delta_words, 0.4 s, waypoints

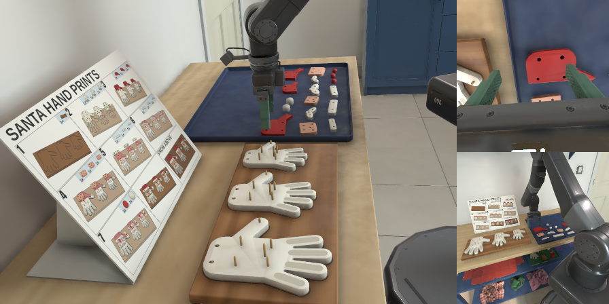R 50 440 1027, 0 100 -1, 16 1 99, 94. Base. Camera 497, -5 46 89, 99 10 0

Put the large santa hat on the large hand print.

R right 10 down 15 away 30 ccw 1 B500500500
